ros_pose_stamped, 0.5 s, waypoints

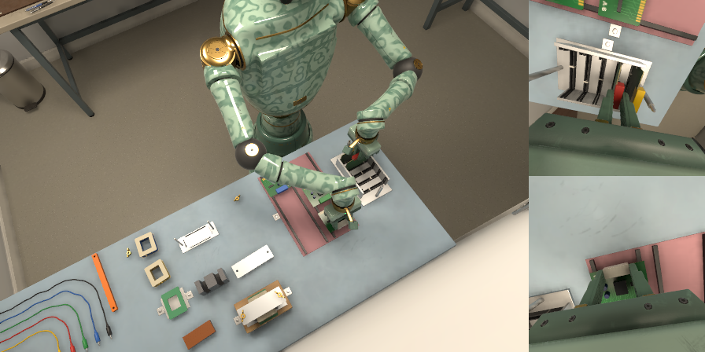R 605 -121 27, 21 -2 -98, -4 -100 1, 43. L 447 53 91, 2 0 -100, -100 3 -2, 13. Base. Camera 809 -456 1175, -39 16 -91, 50 86 -7
right_pose: {position: {x: 0.6052, y: -0.1214, z: 0.0266}, orientation: {x: 0.994, y: -0.020, z: 0.103, w: 0.008}}
right_gripper: {position: 0.0430}
left_pose: {position: {x: 0.4469, y: 0.0529, z: 0.0914}, orientation: {x: -0.696, y: 0.718, z: -0.005, w: 0.008}}
left_gripper: {position: 0.0130}
base: {forward: 0.0000, left: 0.0000, turn_left: 0.000}

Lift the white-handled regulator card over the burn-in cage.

right_pose: {position: {x: 0.6059, y: -0.1214, z: 0.0257}, orientation: {x: 0.994, y: -0.020, z: 0.103, w: 0.008}}
right_gripper: {position: 0.0332}
left_pose: {position: {x: 0.4467, y: 0.0532, z: 0.0959}, orientation: {x: -0.697, y: 0.717, z: -0.005, w: 0.006}}
left_gripper: {position: 0.0000}
base: {forward: 0.0000, left: -0.0002, turn_left: 0.000}
